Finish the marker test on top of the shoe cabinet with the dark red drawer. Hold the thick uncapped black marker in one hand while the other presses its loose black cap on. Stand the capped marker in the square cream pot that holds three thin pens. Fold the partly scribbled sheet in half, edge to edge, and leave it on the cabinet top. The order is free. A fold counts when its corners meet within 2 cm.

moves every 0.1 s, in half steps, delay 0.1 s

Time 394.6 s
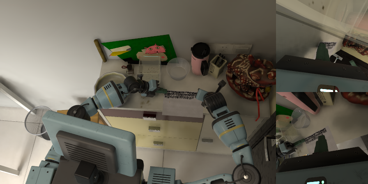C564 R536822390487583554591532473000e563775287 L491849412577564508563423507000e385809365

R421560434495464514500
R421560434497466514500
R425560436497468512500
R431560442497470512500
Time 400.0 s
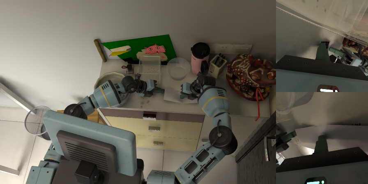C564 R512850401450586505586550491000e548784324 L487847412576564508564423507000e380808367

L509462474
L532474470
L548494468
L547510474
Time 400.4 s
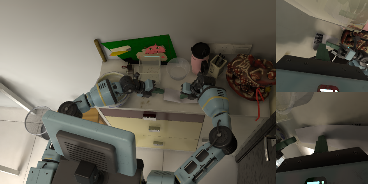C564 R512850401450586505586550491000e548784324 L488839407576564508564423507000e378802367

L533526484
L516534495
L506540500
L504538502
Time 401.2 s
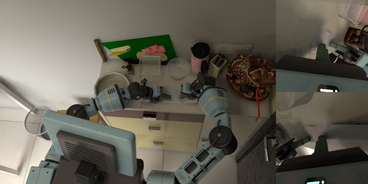C564 R512850401450586505586550491000e548783324 L495849403577564508563423507000e385807365

R510468497
R524458495500502496500 L500514500
R549464491498502492500
R571476490499500490500e513500485
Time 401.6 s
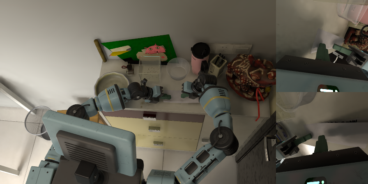C564 R514844400451587506587549491000e549781322 L496849403577563508563423506000e385808365

R571492492498500492500e517522485
R558506493498500492500e517536489
R536522496e512536495
R516534499e508532498
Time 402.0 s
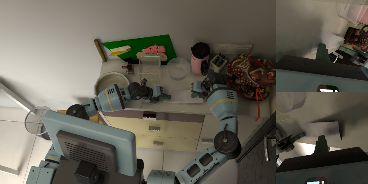C564 R528842398457590505590543490000e552784319 L496849403577563508563423507000e384808365

R506540500e504528502
R504538502e504532500
R504530502e504528500
R504524500e502520500 L500512500
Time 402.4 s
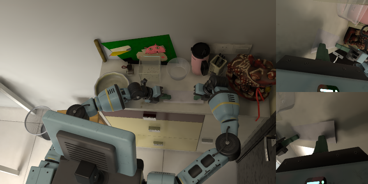C564 R530849398458591505590542490000e553790318 L496849403577563508563423506000e385808365

R502502500e500498498 L500502500
R502490496e500482498 L498488498
R501480488e505474490 L499478490
R497476482e509476482 L497474480
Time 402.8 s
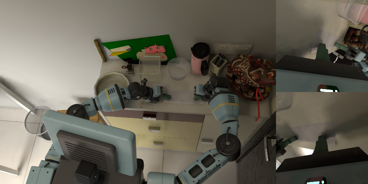C564 R531850397458591504590542490000e554791318 L496848403576564508564423507000e384807365

R497500482e509492486 L497498480e490486505
R499520490 L499520490
R500528498 L500528498
R500524500 L500524500
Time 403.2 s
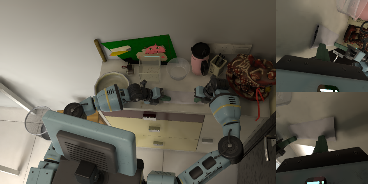C564 R530849394458591505590542490000e555789315 L495847399576564508564423507000e383804366

R500514498 L498512500
hold
L500510500
hold
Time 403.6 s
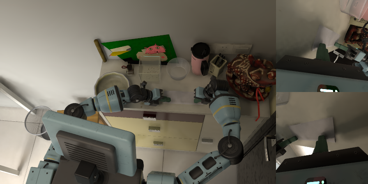C564 R530850394458590506590543490000e555789315 L495849399577564508563423507000e382805366

hold
R502506498 L498504500
R504496498 L494494500
R508476492 L486474497
R511450485500500500540 L476452491500500500540
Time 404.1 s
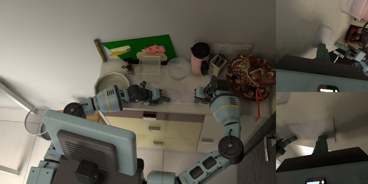C564 R531850394458591505590542490000e555789315 L494848399576564508564423507000e382805367

R514432471 L465436480
R516430461 L457434474
R518430455 L455436472
R520436455 L457442472500502502500
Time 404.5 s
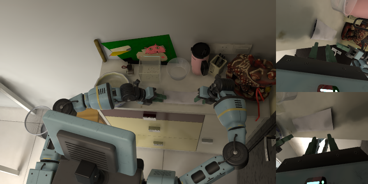C564 R534835387458591505590542490040e558784308 L486834395576564508564423507033e372796369

R516450467 L467454478
R509468478 L479470485
R503486490 L490488493
R502496498
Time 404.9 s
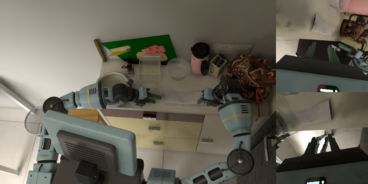C564 R537825381458591505590542490040e561782301 L480825390576564508564423506040e364788369

hold
hold
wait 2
R498502500
hold
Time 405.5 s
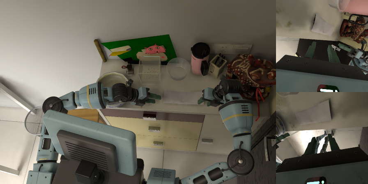C564 R537825381458591505590543490040e561781301 L480825390576564508564424506040e364788369

hold
hold
hold
hold
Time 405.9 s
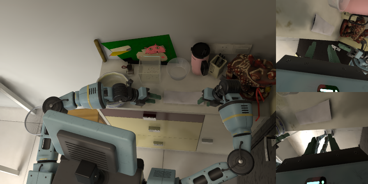C564 R537825381458591505590543490040e561781301 L480825390576564508564424506040e364788369

hold
hold
hold
hold
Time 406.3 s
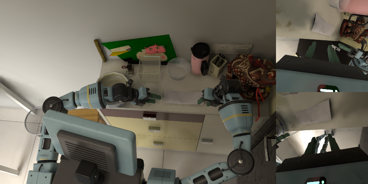C564 R537825381458591505590543490040e561781301 L480825390576564508564424506040e364788369

done
